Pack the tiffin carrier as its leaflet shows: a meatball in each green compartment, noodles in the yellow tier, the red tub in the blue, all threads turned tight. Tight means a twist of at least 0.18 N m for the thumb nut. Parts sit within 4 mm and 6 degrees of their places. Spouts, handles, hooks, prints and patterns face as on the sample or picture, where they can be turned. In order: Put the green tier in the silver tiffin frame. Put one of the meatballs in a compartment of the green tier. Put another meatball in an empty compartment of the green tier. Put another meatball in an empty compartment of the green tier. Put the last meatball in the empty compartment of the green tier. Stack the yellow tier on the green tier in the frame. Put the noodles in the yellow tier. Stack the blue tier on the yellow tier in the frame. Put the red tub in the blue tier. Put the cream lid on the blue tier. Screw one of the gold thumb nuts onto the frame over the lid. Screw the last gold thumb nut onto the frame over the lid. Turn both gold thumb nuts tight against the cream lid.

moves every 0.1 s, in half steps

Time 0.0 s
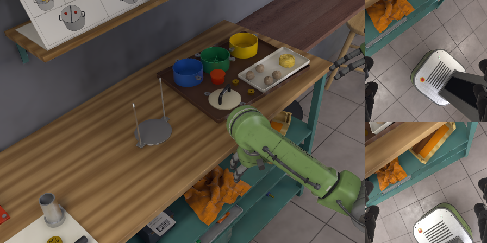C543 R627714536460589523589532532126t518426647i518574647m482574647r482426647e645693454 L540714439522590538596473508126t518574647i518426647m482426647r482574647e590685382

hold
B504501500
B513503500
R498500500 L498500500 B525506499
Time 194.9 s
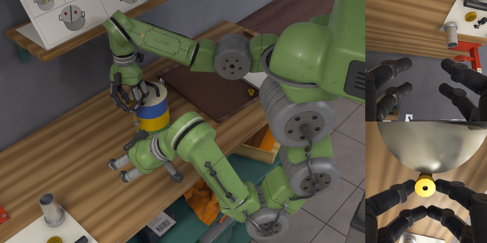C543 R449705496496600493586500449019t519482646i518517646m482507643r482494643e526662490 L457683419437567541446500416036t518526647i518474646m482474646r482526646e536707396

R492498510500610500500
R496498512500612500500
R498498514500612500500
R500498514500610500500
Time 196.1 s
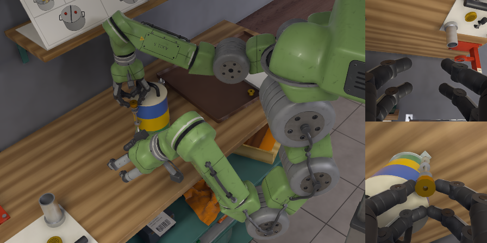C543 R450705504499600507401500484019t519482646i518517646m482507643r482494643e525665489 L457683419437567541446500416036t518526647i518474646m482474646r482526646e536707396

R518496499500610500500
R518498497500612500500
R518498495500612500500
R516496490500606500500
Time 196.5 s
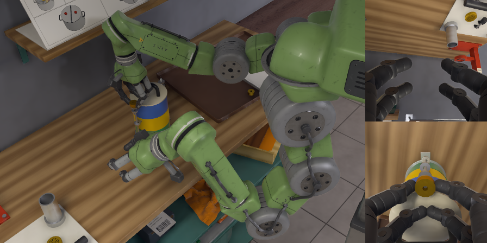C543 R454705503504600506421500561019t519482646i518517646m482507643r482494643e524665489 L457683419437567541446500416036t518526647i518474646m482474646r482526646e536707396

R512496490500590500500
R510498492500568500500
R506496496500538500500
R504496498
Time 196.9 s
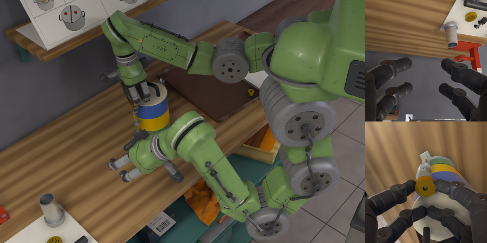C543 R455705501507600504452500588019t519482646i518517646m482507643r482494643e524664489 L457683419437567541446500416036t518526647i518474646m482474646r482526646e536707396

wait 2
Rt500507498i500491497m500498499r500501499
Rt500502499i500497499m500499500r500501500
Rt500499500i500501500m500501500r500499500
Rt500499500i500501500m500502500r500499500
Rt500498500i500502500m500503500r500498500
Rt500498500i500502500m500503500r500497500
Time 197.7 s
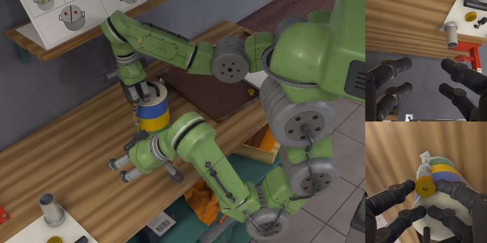C543 R455705501507600504451500587024t518479646i518520646m482509643r482492643e524664489 L457683419437567541446500416036t518526647i518474646m482474646r482526646e536707396

Rt500494500i500506500m500510502r500490502
Rt500496500i500505500m500512503r500487503
Rm500512503r500487503
Rm500508502r500491502
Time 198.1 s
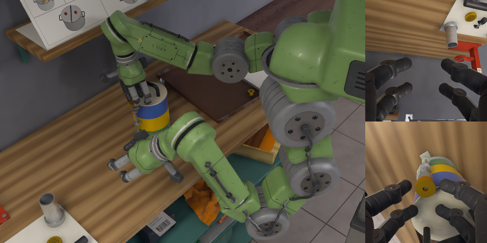C543 R455705501507600504451500587033t518475646i518524646m482520645r482481645e524664489 L457683419437567541446500416036t518526647i518474646m482474646r482526646e536707396

R504498500500494500500m500505501r500494501
R502492502500472500500m500505501
R500486506500446502500m500505501
R498486508500422502500m500502500
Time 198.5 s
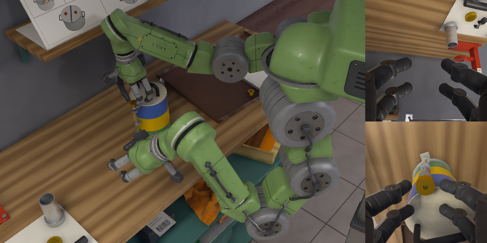C543 R454703502505600506429499571034t518475646i518525646m482526646r482475646e524664489 L457683419437567541446500416036t518526647i518474646m482474646r482526646e536707396

R496488508500404500500
R492492506500396500500m500499500
R490496504500396500500
R492498502500396500500
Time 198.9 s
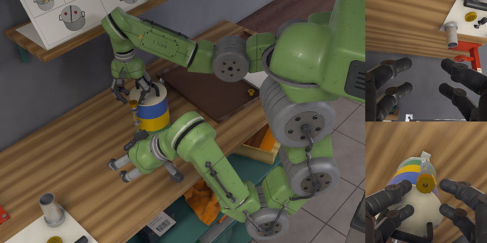C543 R451702503500600507400500503034t518475646i518525646m482525646r482475646e524663489 L457683419437567541446500416036t518526647i518474646m482474646r482526646e536707396

R490498500500396500500
R490498496500396500500
R492498494500396502500
R494498492500396502500
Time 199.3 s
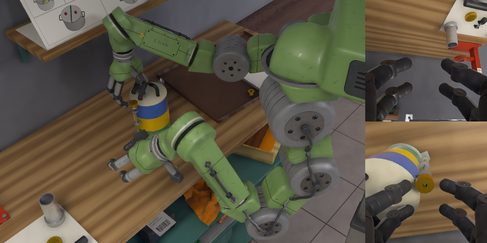C543 R448702502495600505426500433034t518475646i518525646m482525646r482475646e525663489 L457683419437567541446500416036t518526647i518474646m482474646r482526646e536707396

R494498490500396502500
R496496488500396500500
R500500486502396500500
R502502486502394502500
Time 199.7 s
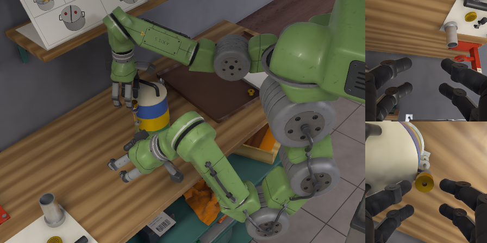C543 R447702499492600501494500400034t518475646i518525646m482525646r482475646e525662489 L457683419437567541446500416036t518526647i518474646m482474646r482526646e536707396

R504508486500400500500
R506510490500414500500
R506512492500436500500
R506508496500464500500
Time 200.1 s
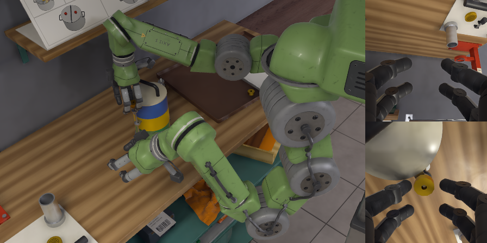C543 R447705497494600496548500412034t518475646i518525646m482525646r482475646e526662489 L457683419437567541446500416036t518526647i518474646m482474646r482526646e536707396

hold
hold
hold
Rt500506500i500494500m500494500r500505500
Rt500511500i500489500m500489500r500511500
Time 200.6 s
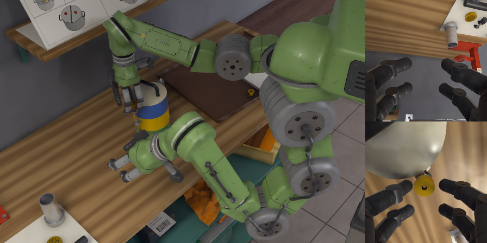C543 R447705497494600496550500413028t518478646i518523647m482523647r482477646e526662489 L457683419437567541446500416036t518526647i518474646m482474646r482526646e536707396

Rt500503499i500495499m500495499r500504499
Rt500505498i500492497m500492497r500508497
Rt500507497i500489496m500490496r500509496
Rt500508497i500490496m500491497
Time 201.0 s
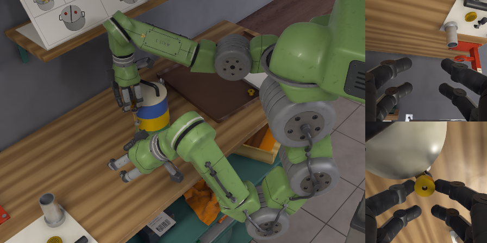C543 R447705497494600496550500413020t518481646i518517646m482512644r482487643e526662489 L457683419437567541446500416036t518526647i518474646m482474646r482526646e536707396

R504496502500516502500t500509497i500489497m500493498r500508498
R502496506500544500500t500510497m500496499
R500498510498572500500
R502496512500594500500i500489496
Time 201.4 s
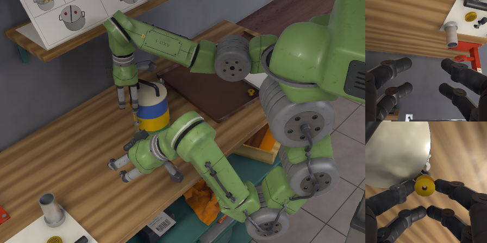C543 R447705498492600498514500401019t518481646i518517646m482507642r482493642e526663489 L457683419437567541446500416036t518526647i518474646m482474646r482526646e536707396

R504496514500606500500
R506498514500610500500
R510498514498612500500
R514498512498612500500
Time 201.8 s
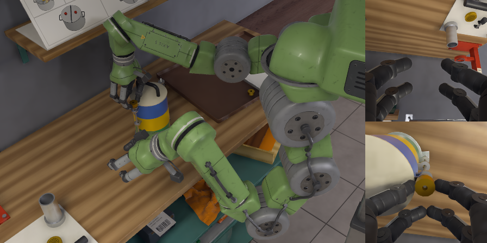C543 R448705502494600504438499422019t518481646i518517646m482507643r482493642e525664489 L457683419437567541446500416036t518526647i518474646m482474646r482526646e536707396

R516498510500610500500
R516498508500610500500
R518498505500610500500
R520496503498612500500
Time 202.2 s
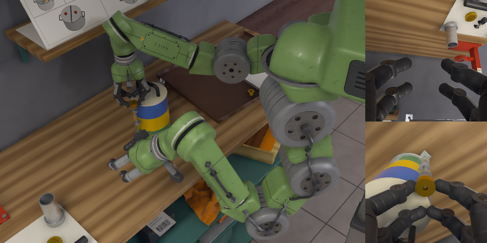C543 R451705503499600507400499491019t518481646i518517646m482507643r482493642e525665489 L457683419437567541446500416036t518526647i518474646m482474646r482526646e536707396

R520498499498612500500
R518498497500610500500
R516496494500598500500
R514496492500580500500
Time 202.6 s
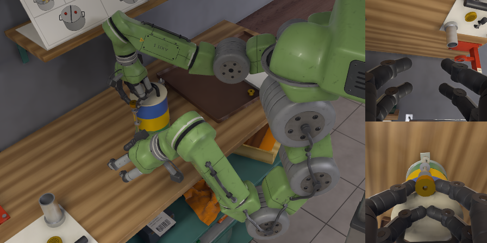C543 R454705503504600506421499562019t518482646i518517646m482507643r482493642e525665489 L457683419437567541446500416036t518526647i518474646m482474646r482526646e536707396

R510498494498552500500
R506496498498524500500
R504496500500506500500
hold
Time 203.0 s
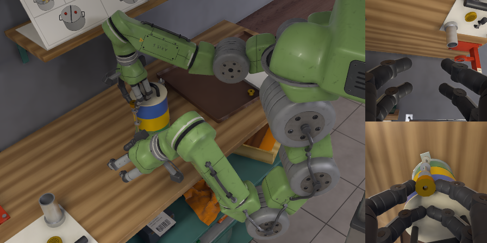C543 R454705502505600505433500574019t518482646i518518646m482507643r482493642e525665489 L457683419437567541446500416036t518526647i518474646m482474646r482526646e536707396

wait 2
Rt500506498i500491497
Rt500502499i500497499
Rt500499500i500501500m500501500r500499500
Rt500499500i500502500m500502500r500498500
Rt500498500i500502500m500503500r500497500
Rt500498500i500502500m500503500r500497500
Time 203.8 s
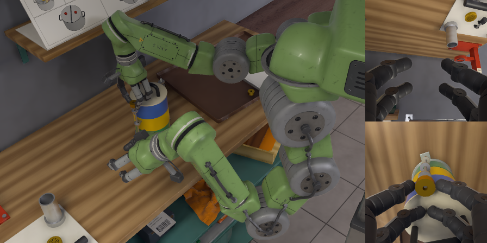C543 R454705502505600505433500574024t518479646i518520646m482509643r482491642e524665489 L457683419437567541446500416036t518526647i518474646m482474646r482526646e536707396

Rt500495500i500505500m500509502r500491502
Rt500496500m500512503r500488503
Ri500504500m500512503r500488503
Rm500509502r500491502
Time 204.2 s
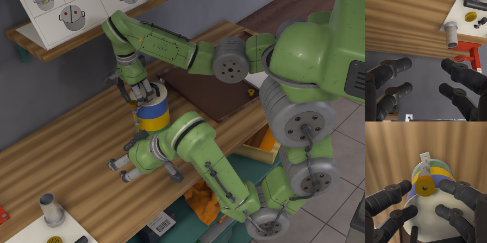C543 R454705502505600505433500574033t518475646i518524646m482521645r482479645e524665489 L457683419437567541446500416036t518526647i518474646m482474646r482526646e536707396

R504496500
R504486500m500504501r500497501
R504474500
R504470500
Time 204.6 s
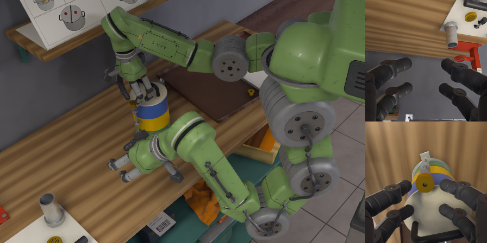C543 R454701502505600505433500574034t518475646i518525646m482525646r482475646e524663489 L457683419437567541446500416036t518526647i518474646m482474646r482526646e536707396

R506474500
R506484500
hold
hold
R504494502t500499500i500501500m500501500r500499500
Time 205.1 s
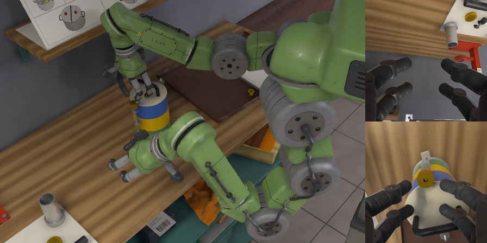C543 R454699502505600505433500574034t518475646i518525646m482525646r482475646e524661489 L457683419437567541446500416036t518526647i518474646m482474646r482526646e536707396

R506478502500498500500
R510460504500492500500
R526448513498480500500i500501500r500499500
R541444523498468502500
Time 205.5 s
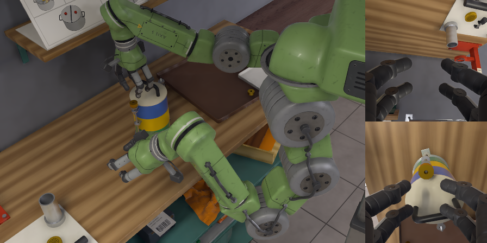C543 R456692503505600505428500569036t518474646i518526646m482526646r482474646e526655490 L457683419437567541446500416036t518526647i518474646m482474646r482526646e536707396

R561456536498458502500
R579480546496450500500
R588506555496446500500
R588524555498446500500
